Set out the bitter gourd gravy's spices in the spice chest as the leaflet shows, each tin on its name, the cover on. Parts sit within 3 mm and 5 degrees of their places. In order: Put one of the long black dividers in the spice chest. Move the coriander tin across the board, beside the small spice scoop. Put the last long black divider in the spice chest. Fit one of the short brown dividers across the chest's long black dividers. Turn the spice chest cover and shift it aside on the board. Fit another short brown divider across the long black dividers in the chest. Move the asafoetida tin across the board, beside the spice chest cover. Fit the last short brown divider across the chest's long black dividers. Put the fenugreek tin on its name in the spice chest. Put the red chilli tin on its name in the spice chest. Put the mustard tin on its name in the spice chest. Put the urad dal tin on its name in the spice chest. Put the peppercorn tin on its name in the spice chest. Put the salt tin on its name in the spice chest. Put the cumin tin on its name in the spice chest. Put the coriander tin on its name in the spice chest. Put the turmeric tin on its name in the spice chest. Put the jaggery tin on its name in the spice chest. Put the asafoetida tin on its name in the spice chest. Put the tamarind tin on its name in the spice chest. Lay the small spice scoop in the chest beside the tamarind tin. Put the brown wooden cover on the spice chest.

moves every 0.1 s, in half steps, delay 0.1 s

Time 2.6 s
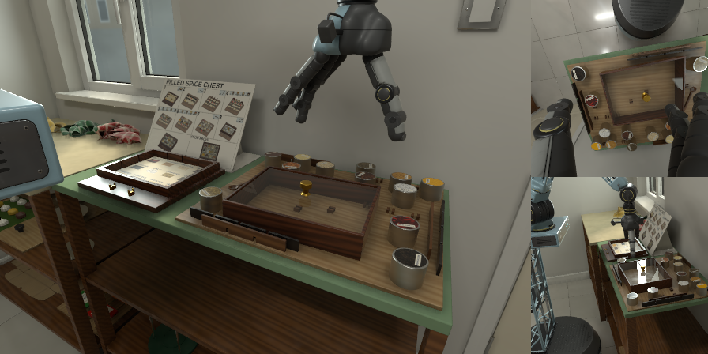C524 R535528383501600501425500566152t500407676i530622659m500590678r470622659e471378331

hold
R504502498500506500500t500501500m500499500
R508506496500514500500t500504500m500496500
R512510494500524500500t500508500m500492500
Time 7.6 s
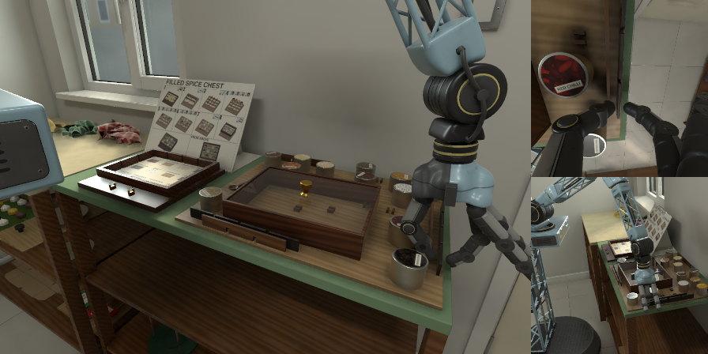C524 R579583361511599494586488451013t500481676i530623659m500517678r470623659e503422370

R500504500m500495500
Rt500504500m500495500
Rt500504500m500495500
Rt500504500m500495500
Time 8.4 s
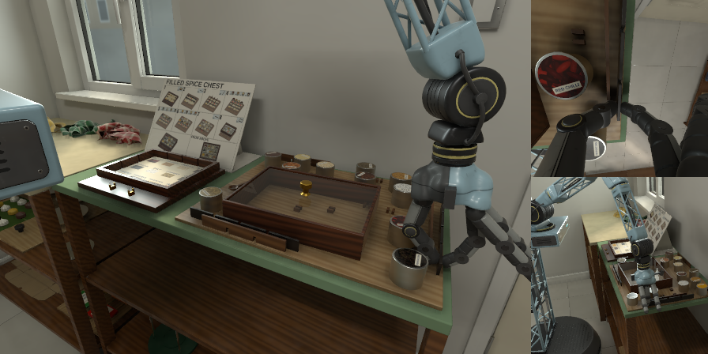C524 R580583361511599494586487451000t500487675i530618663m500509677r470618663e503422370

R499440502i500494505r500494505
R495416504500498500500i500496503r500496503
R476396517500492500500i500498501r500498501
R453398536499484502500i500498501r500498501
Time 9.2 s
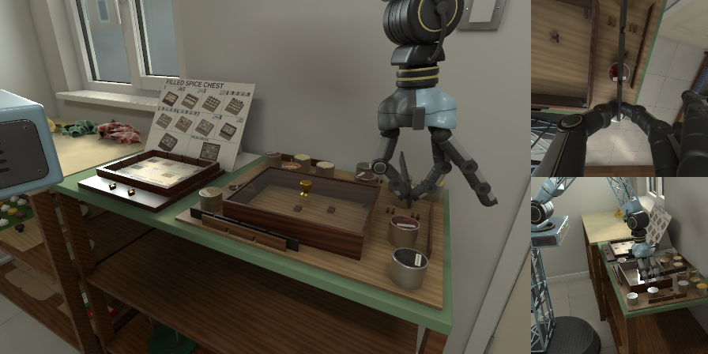C524 R559556377513599496595486473000t500488674i530605671m500509677r470605672e479397372

R393498582499462502500
R392498583501462503500i500497502r500497502
R393498582501464503500
R394498580499464502500
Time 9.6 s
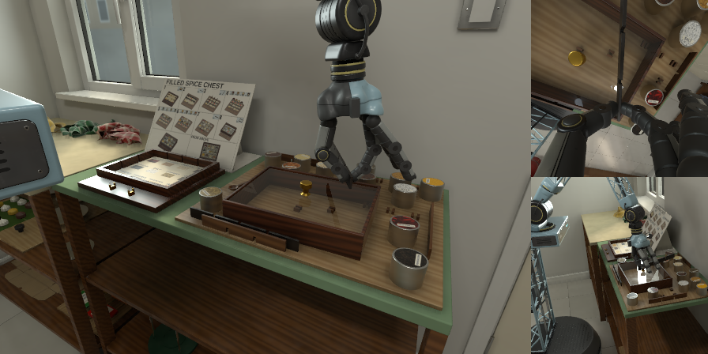C524 R539555392513599499599487497000t500488674i530602673m500509677r470602673e470392375

R393500582499464502500i500500499r500500499
R393498582501464503500
R394498580501464503500i500500499r500500499
R396498581500462500500i500496502r500496502
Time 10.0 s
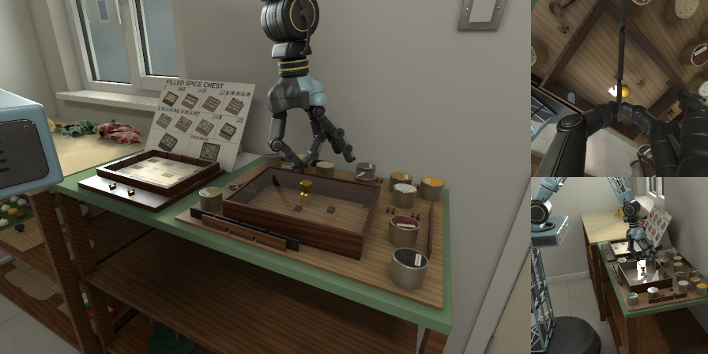C524 R516555410513599502596487523000t500488674i530601673m500509677r470601673e457388380

R393498582500462500500i500494503r500494503
R393498582502464501500
R394498580501464503500
R396498581499464502500
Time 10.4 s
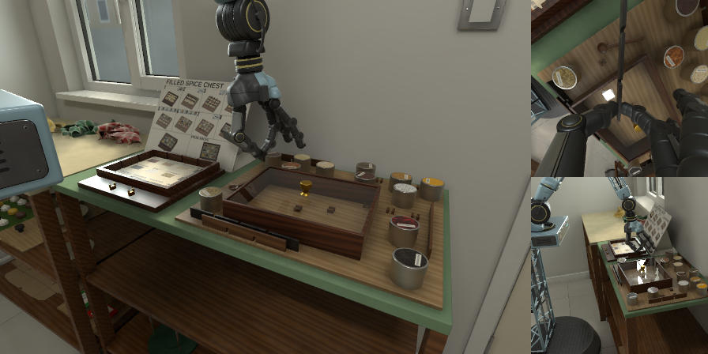C524 R491555429512599505585487551000t500488674i530596676m500509677r470596676e442386386

R395498583500464500500
R394498580502464501500
R394498580502464501500
R396502581500464500500
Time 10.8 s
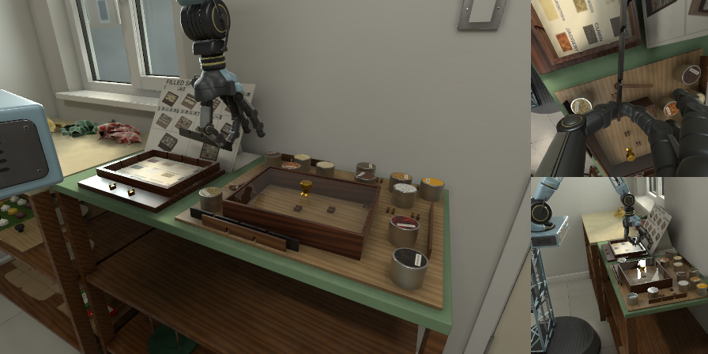C524 R468554446510599508568487572000t500488674i530596676m500509677r470596676e431386392

R398516581500464500500
R407536572501466503500
R436560548501476503500
R465576527502488501500
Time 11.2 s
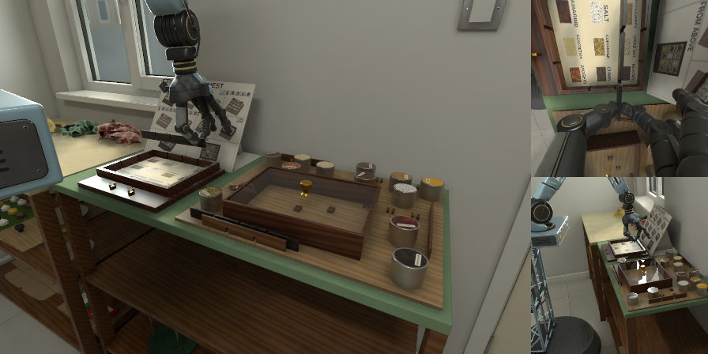C524 R449561461508599509550488586000t500488674i530596676m500509677r470596676e424393401

R486564510
R498540503
R501516498
R501506498
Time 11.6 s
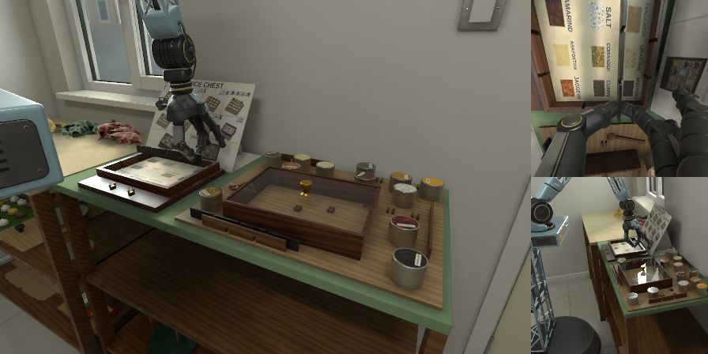C524 R447571463508599510548488587000t500488674i530596676m500509677r470596676e424399408

hold
hold
hold
R500500500
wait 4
R499500497500498500500
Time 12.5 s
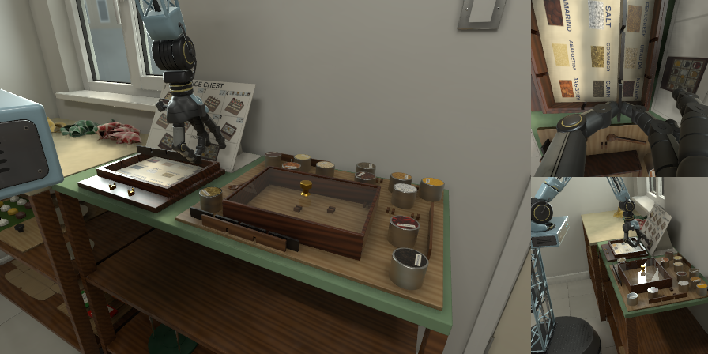C524 R447571463508599510548487587000t500488674i530596676m500509677r470596676e425399408

R499502497501498498500
R499502497
R498504496
R499504497
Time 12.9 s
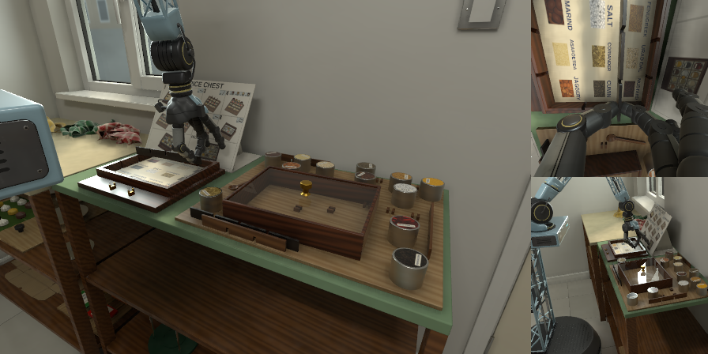C524 R447572462509599511548487587000t500488674i530596676m500509677r470596676e424399408

R501506498
R500506500
R500508500
hold
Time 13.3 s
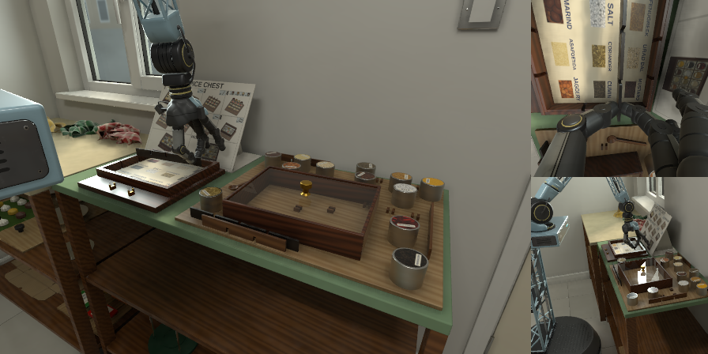C524 R447573462509599511548487587000t500488674i530596676m500509677r470596676e424400409

R501504498
R500502500
hold
R497502501
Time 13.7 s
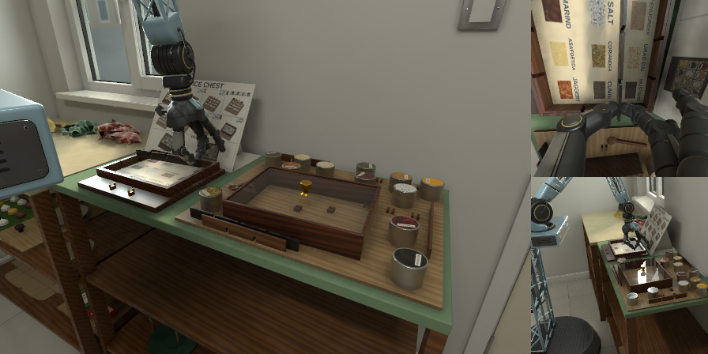C524 R447574462509599511548487587000t500488674i530596676m500509677r470596676e424401410

R497504501502500501500
R499506502
R499506502
R500506500502500501500
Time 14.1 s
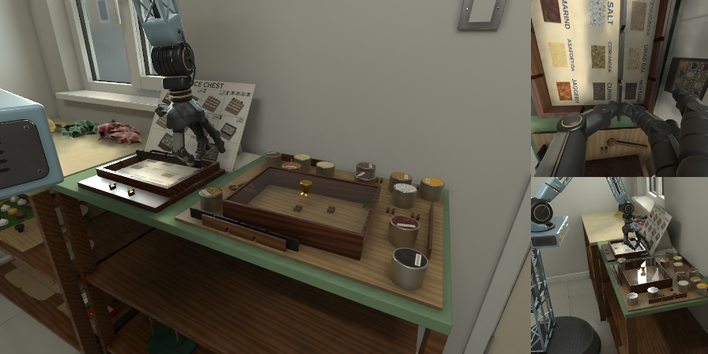C524 R447575462508599511548486587000t500488674i530596676m500509677r470596676e425402410

R500508500
R501512498501500503500
R501516498501500503500
R501516498
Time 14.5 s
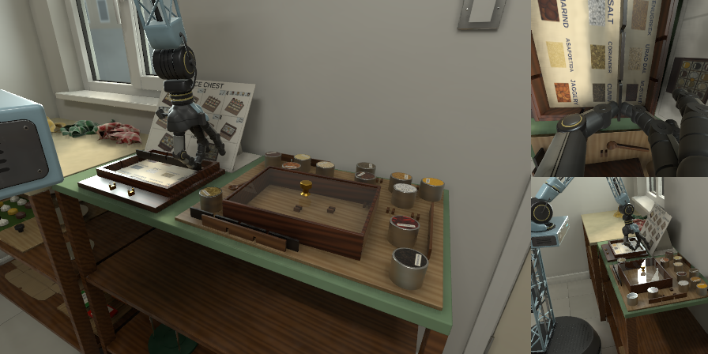C524 R447578462507599512548486587000t500488674i530596676m500509677r470596676e428403411

R501516498502500501500
R500510500
R500506500
R500502500
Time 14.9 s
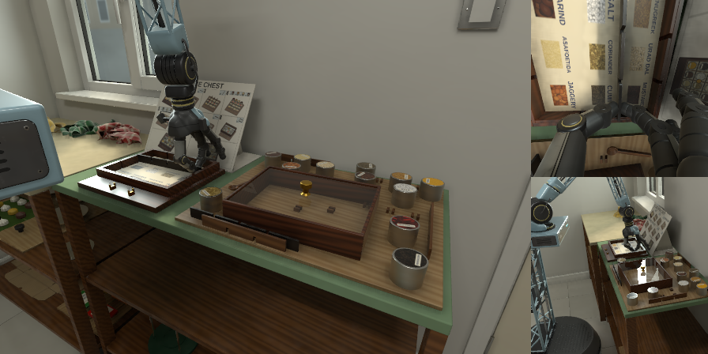C524 R447580462506599512548486587000t500488674i530596676m500509677r470596676e429405412

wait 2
R500500500
hold
R500502500
R500504500t500521489i500499500m500466479r500499500
R500506500t500507497m500487495
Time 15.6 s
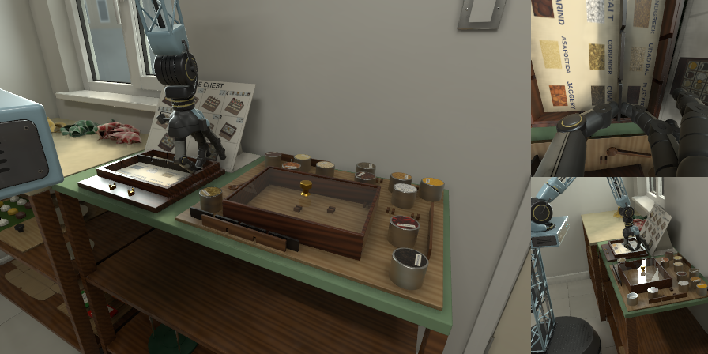C524 R447581462506599512548486587000t500488674i530596676m500509677r470596676e429405413

Rt500499500i500501500m500499500r500501500
Ri500501500m500501500r500501500
Rt500500499
Rt500500499m500500499
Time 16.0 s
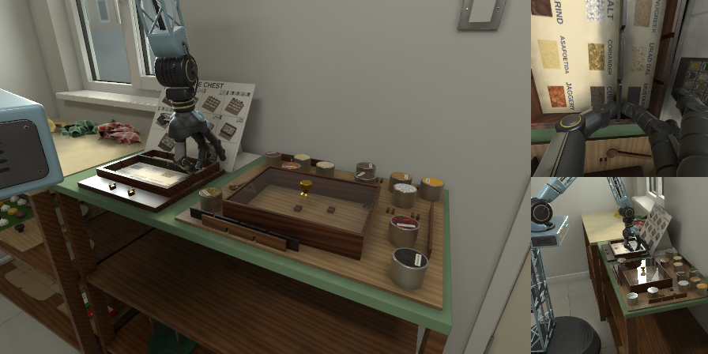C524 R447581462506599512548486587002t500485675i530596676m500510678r470596676e429406413

Rt500498499m500502499
Rt500497500m500503500
Rt500497500m500503500
Ri500508496m500504500r500508496
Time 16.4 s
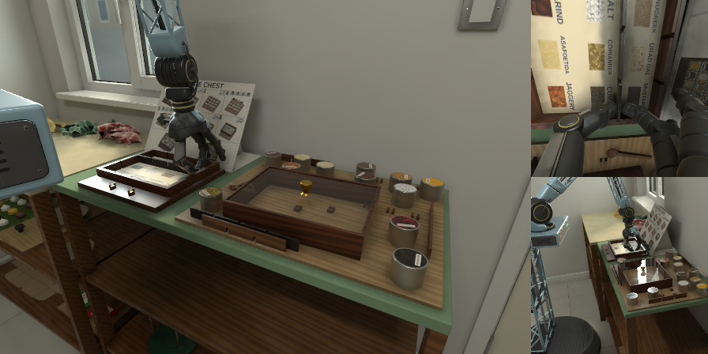C524 R447581462506599512548486587006t500483674i530596676m500513678r470596676e429406413

Rt500499501i500517490m500503500r500517490
R501488498i500520487r500520487
R501472498t500499501i500516489r500516489
R501446498500498500500i500513490r500513490
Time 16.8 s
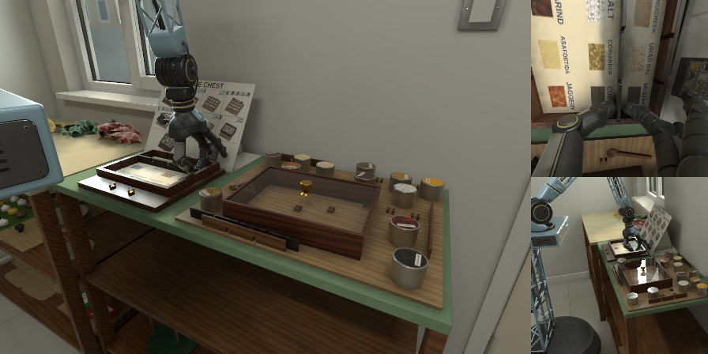C524 R447580462506599512548486587011t500482675i530613666m500516678r470613666e429404411

R501428496500492500500t500497500i500509493m500503500r500509493
R509436480499472502500t500494500m500506500
R519454462496448502500t500491500m500509500
R525476454496436502500t500489500i500501499m500511500r500501499
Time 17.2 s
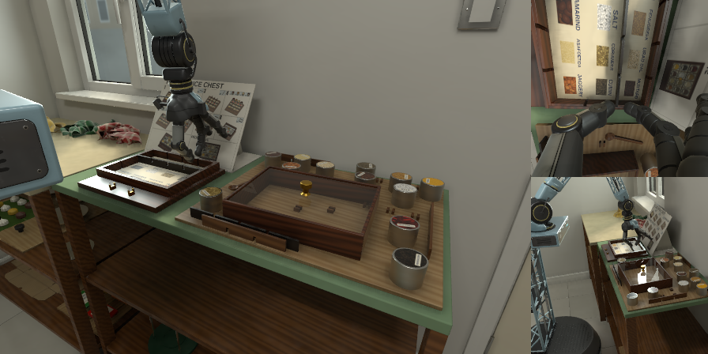C524 R448568460505599513540486591016t500479675i530623658m500519678r470623658e431396403

R522490450496432502500t500488500m500512500
R522496450496430502500t500488500m500512500
R525498447496428502500t500488500m500512500
R525498447496426502500t500488500m500512500
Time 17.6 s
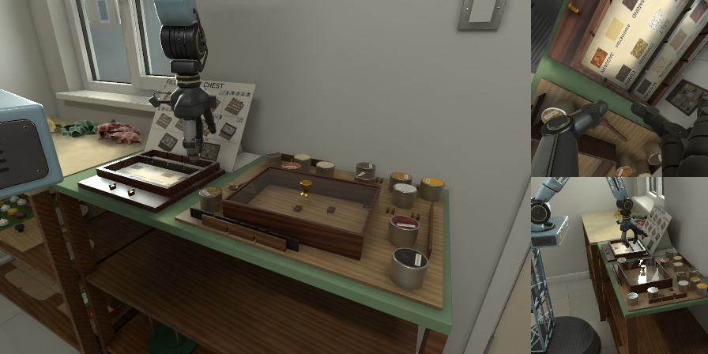C524 R453565449498599511485489598046t500465676i530624657m500534678r470624657e451392390

R525498447496424499500
R525498447496426499500
R523500445497426501500
R525500447498426499500
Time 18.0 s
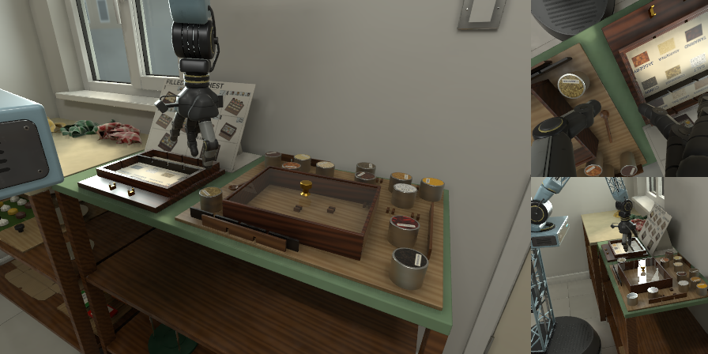C524 R458564437495600506435492576065t500455676i530624657m500543678r470624657e464392380

R525498447499426497500
R522496447498426496500
R525498447498426496500
R522506450498432499500
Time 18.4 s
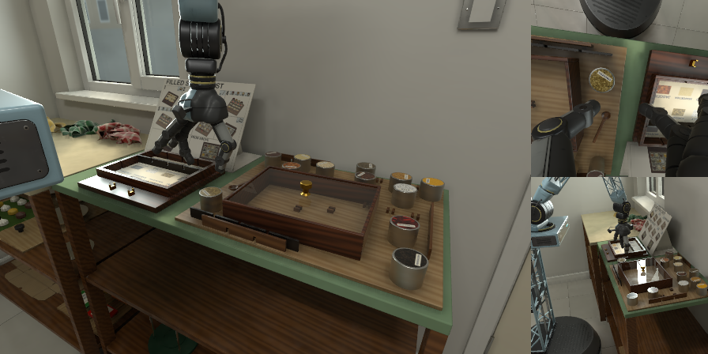C524 R463564425496600502405495530065t500455676i530624657m500544678r470624657e472392371

R519518455498438499500
R514524469499456497500
R506524485499480497500
R499518497500496500500
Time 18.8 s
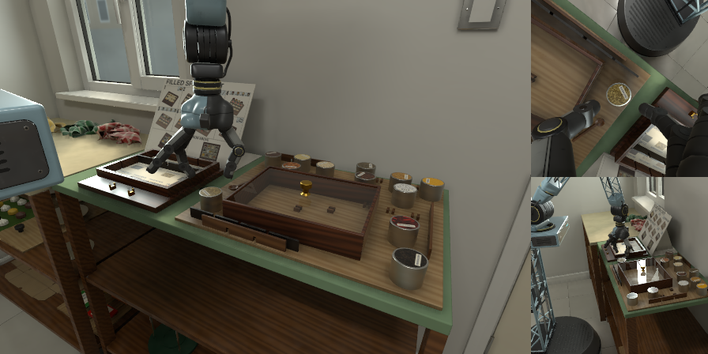C524 R467567417497600500400497492065t500455676i530624657m500544678r470624657e477394369

R500510500
R501504498
R500502500
R500502500
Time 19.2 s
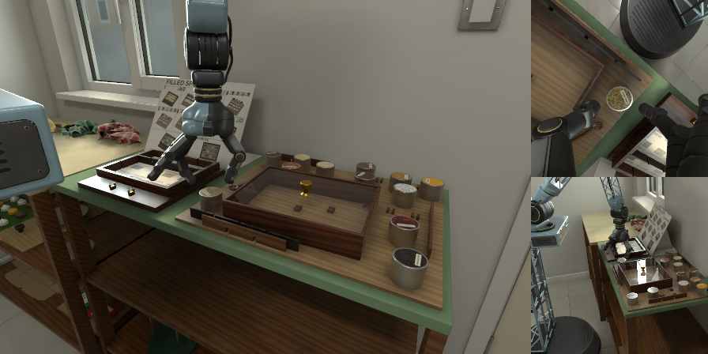C524 R467570417496600500401496490065t500455676i530624657m500544678r470624657e478395371

hold
hold
R498500499500498500500
R498508499500496500500
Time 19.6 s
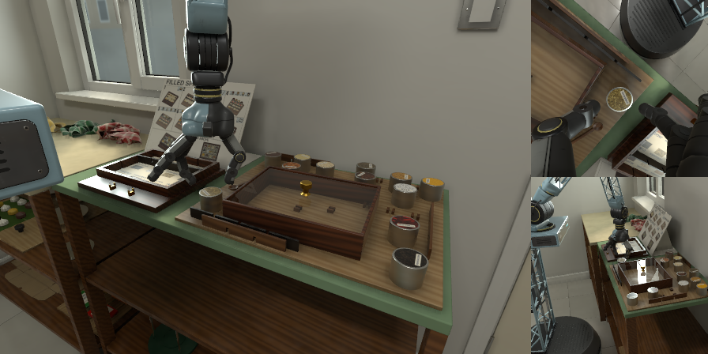C524 R467570417497600500401497490065t500455676i530624657m500544678r470624657e478395371

R498516499500494500500
R498528499500492500500
R498538499
R498532499500496500500
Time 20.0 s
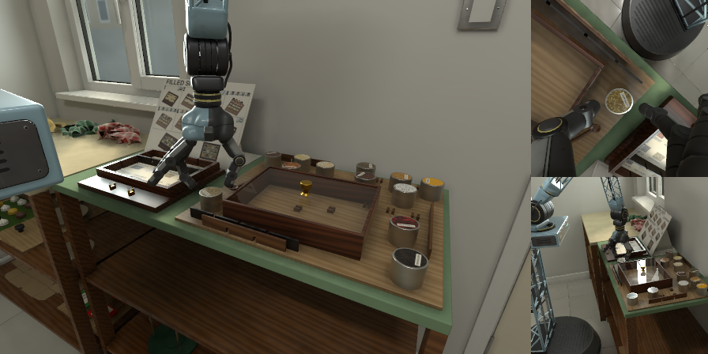C524 R467574416496600499401496485065t500455676i530624657m500544678r470624657e479399376

R500518500t500502500m500499500
R499508497t500505500m500495500
R501504498
R500502500t500505500m500495500
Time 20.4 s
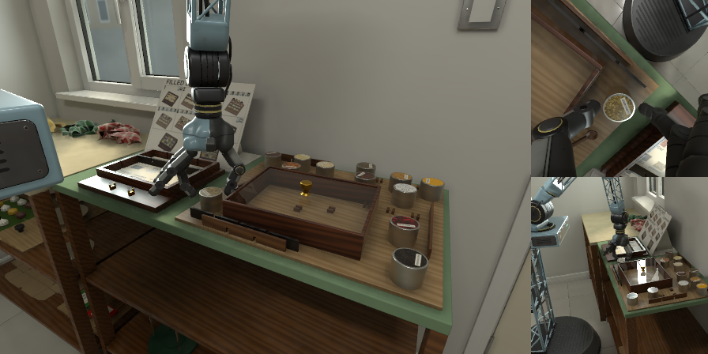C524 R467578416496600499401496484061t500457676i530624657m500541678r470624657e479401378

R500502500t500505500m500495500
Rt500505500
Rt500500501m500496500
Rt500505499m500492499
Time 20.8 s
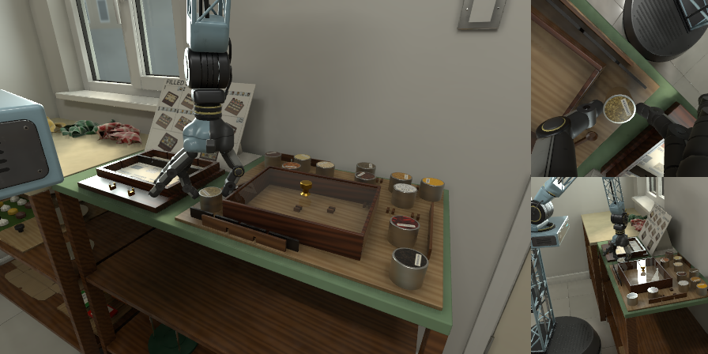C524 R467579416497600499401496484052t500461676i530624657m500537678r470624657e478401379

Rt500517495i500494505m500474492r500494505
R500498500t500530490i500493506m500458483r500493506
R500490500t500533488i500492506m500454480r500492506
R501476503t500533488i500492506m500453479r500492506
R505456511i500492506r500492506
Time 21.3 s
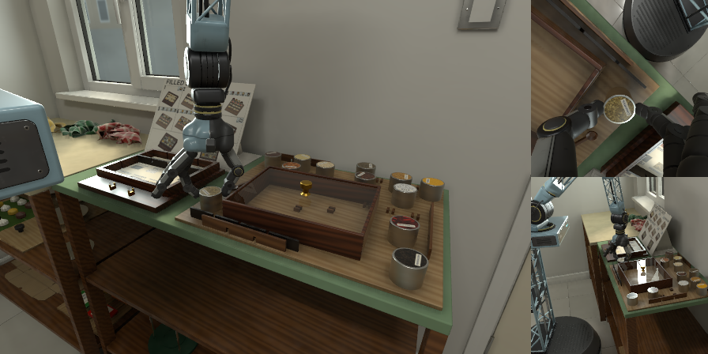C524 R467577416497600499401497484048t500463675i530617663m500534677r470617663e478400377

R512444525i500492505r500492505
R526460557t500532489i500492505r500492505
R540486590i500492505r500492505
R549506609i500492505r500492505
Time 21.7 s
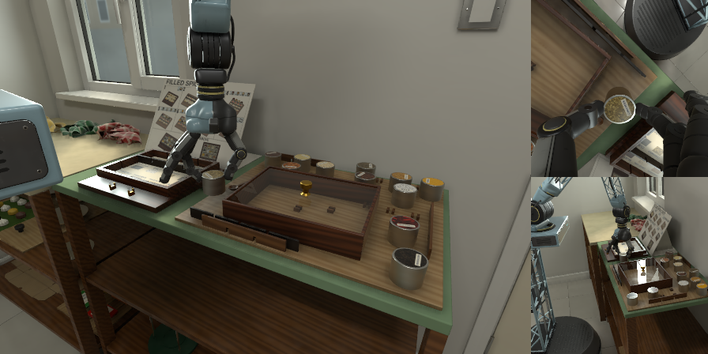C524 R469568422497600500401497484047t500464675i530608669m500535677r470608669e480397370

R549510612i500492505r500492505
R549510609i500492504r500492504
R549512612
R549512612
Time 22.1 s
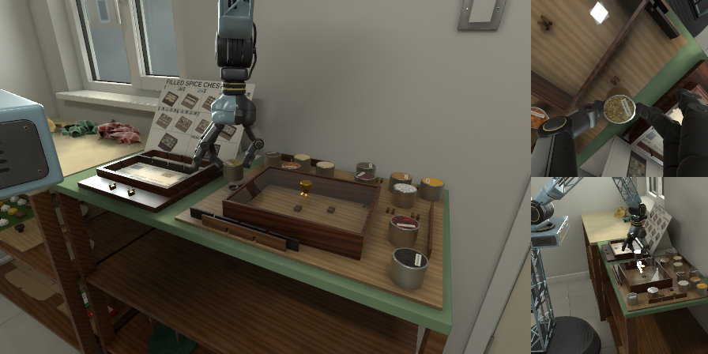C524 R479570445496600499401496484047t500464675i530599675m500535677r470599675e488409377

R545512604
R539520585
R527530563
R515532535
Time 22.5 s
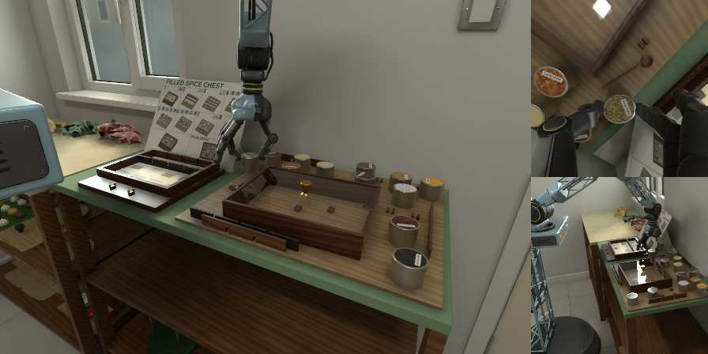C524 R489573467496600498401495484047t500464675i530596676m500535677r470596676e493423386

R505526511t500525493i500499500m500463487r500499500
R500514500t500509498m500487497
R498506499t500499500i500501500m500500501r500501500
Ri500501500m500501500r500501500
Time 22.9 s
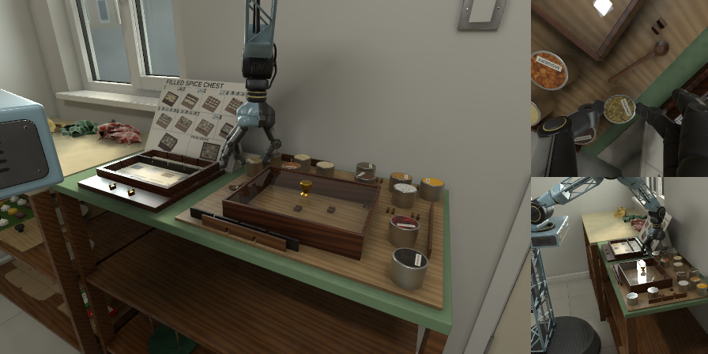C524 R491579472496600499401496484049t500463675i530595676m500536677r470595676e494428390

Rt500499500
hold
Rt500498500m500502500
Rt500495500i500509495m500505500r500509495
Rt500494500i500517490m500506500r500517490
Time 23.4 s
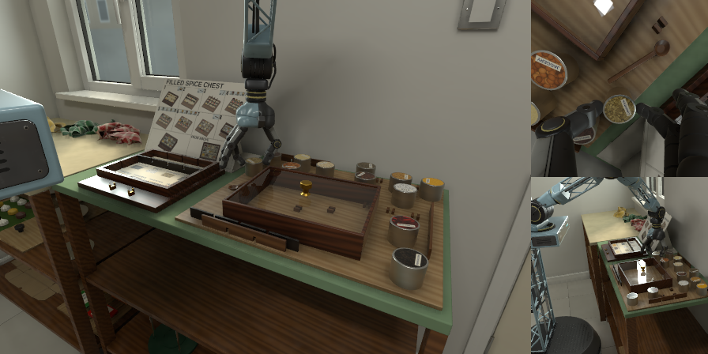C524 R491579472496600499401496484056t500460675i530598675m500539678r470598675e493428390

Ri500517490m500504500r500520488
R501498498t500498500i500516489m500501500r500516489
R501488498i500513490r500512491
R499474494500498500500t500501501i500511492r500509493
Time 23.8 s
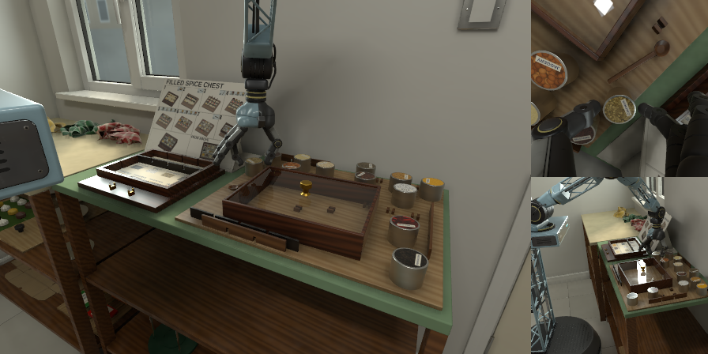C524 R491578471496600499401496484063t500456675i530616664m500542678r470617663e493428390

R490454479500492500500t500504501m500496501
R480440455499482502500t500508500m500492500
R468450420498470503500t500510500m500489500
R457476390499458504500t500512500m500488500
